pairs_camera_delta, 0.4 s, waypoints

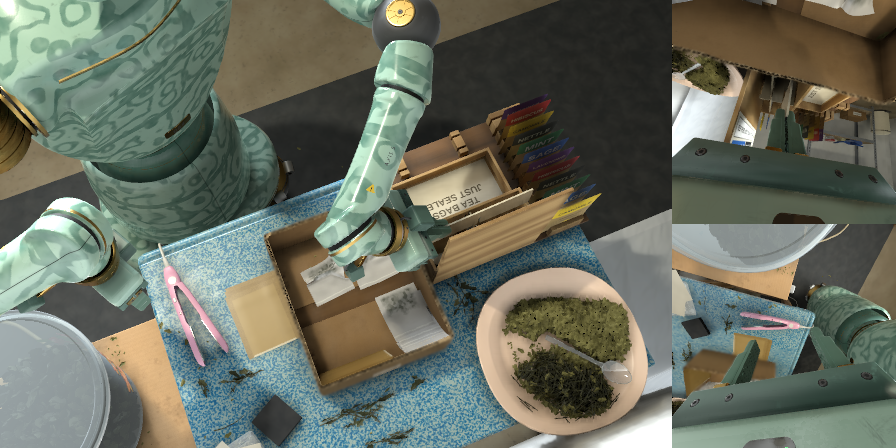R -295 81 970, -2 30 95, -77 -61 18, 72. L 160 7 1086, 69 -2 73, -38 -86 33, 1. Base. Camera 1147, -2 -34 -94

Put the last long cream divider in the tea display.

R: position x=+0 y=+0 z=+0 rotation rx=+0.0 ry=-0.1 rz=+0.0 | L: position x=-1 y=-6 z=-17 rotation rx=-1.9 ry=-4.9 rz=+1.8 grip=-1 | base forward=+0 left=+0 turn_left=+0.0
